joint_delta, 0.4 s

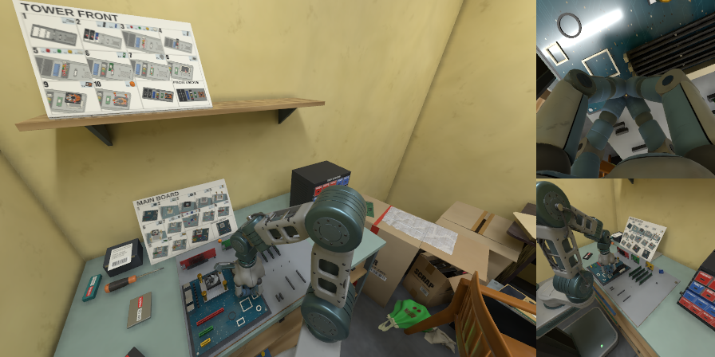R joints 55 -84 -2 138 0 44 99, 379 -12 73, 1 0 -100, 35 -94 0, 5, tips 0 -11 156, 12 0 157, 0 13 157, -12 0 157. Torso joints 590. Base. Camera 19 118 739, 76 -44 -48, -50 -87 0

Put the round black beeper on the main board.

R623340504545496455540495t500518489i473500481m500473482r528500481 T501 B500500500
